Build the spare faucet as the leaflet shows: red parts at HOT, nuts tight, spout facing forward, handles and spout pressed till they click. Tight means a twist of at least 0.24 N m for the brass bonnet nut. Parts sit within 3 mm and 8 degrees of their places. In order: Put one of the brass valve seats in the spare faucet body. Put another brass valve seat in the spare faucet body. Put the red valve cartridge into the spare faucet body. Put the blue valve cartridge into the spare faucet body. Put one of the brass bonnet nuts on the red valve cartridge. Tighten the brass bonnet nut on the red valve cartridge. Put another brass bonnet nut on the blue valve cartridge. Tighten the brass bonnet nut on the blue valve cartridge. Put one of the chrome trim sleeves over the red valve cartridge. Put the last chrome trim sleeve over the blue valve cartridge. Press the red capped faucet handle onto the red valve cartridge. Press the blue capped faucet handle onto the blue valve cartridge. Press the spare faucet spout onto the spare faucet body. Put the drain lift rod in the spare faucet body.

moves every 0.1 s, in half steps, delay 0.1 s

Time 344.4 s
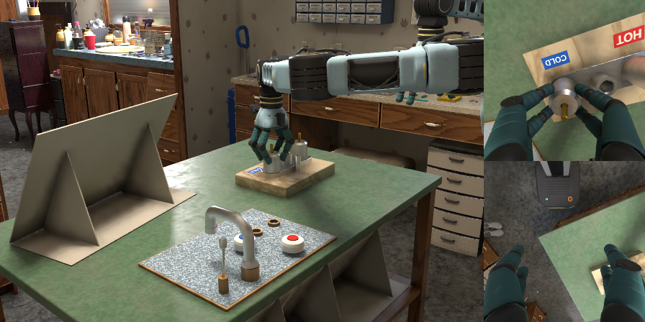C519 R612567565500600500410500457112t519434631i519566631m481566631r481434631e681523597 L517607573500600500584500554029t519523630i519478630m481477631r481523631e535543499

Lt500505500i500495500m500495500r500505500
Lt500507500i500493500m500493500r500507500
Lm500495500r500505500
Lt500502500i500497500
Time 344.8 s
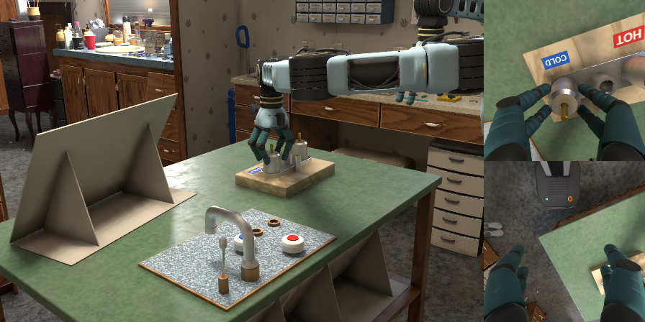C519 R612567565500600500410500457112t519434631i519566631m481566631r481434631e681523597 L517607573500600500584500554041t519529630i519472631m481472631r481528631e535543499

hold
hold
L502470499
L503440497
L504416491e496470491
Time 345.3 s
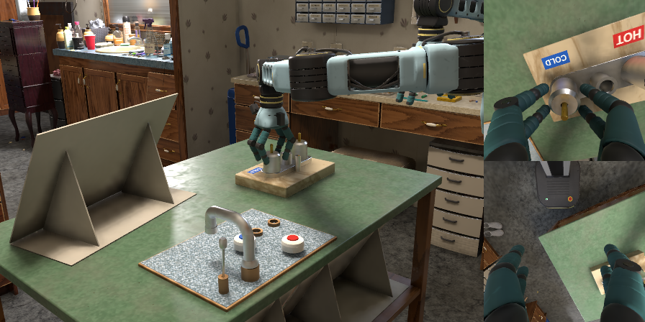C519 R612568565500600500410500457112t519434631i519566631m481566631r481434631e681523597 L517606573500600500584500554043t519530630i519470631m481470631r481530631e535542499

L504414474e493468480
L507440438
L507472399t500502500i500498500m500498500r500502500
L508504366498498500500
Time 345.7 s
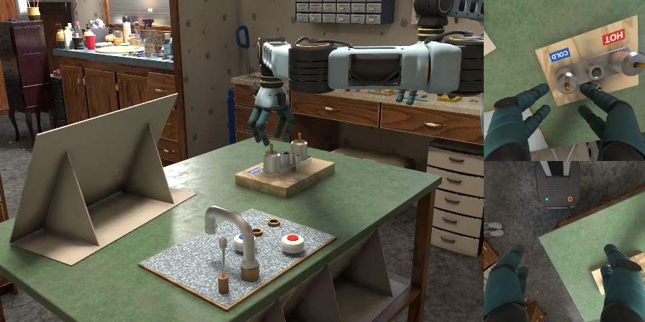C519 R612567565500600500410500457112t519434631i519566631m481566631r481434631e681523597 L518593569499600501584500554043t519530630i519470631m481470631r481530631e534537493

L511520348
L513528340
L513530340t500500501i500500501
L513530340499498498500
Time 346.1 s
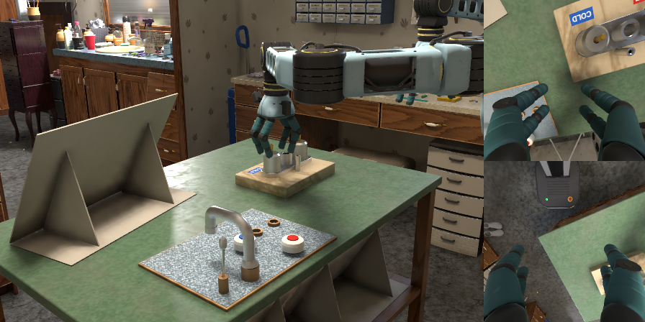C519 R612567565500600500410500457112t519434631i519566631m481566631r481434631e681523597 L519595545499600501584501554046t519531630i519469630m481469631r481531631e535538469

L513530340e564496367
L513530338e579494373
L513532338497498497500e588496384
L513532338e598494395
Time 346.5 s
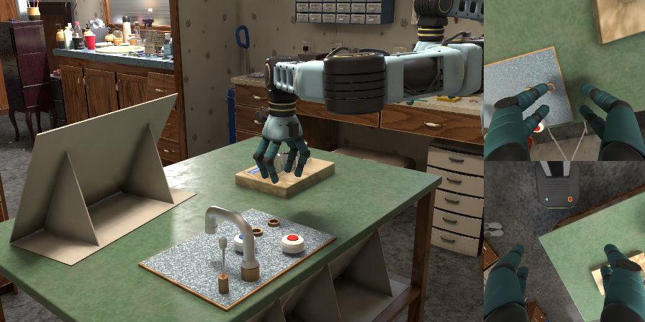C519 R612567565500600500410500457112t519434631i519566631m481566631r481434631e681523597 L521601513499600501583500555046t519531631i519469631m481469631r481532631e551536439

L512532342
L511534356
L509538379
L508538419
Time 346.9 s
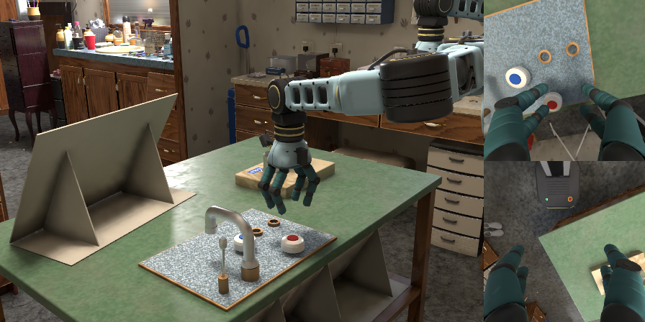C519 R612567565500600500410500457112t519434631i519566631m481566631r481434631e681523597 L522606490500600501583500556046t519531631i519469631m481469631r481532631e564535427

L505536456e524502485
L502524482
L502512492500498500500
hold
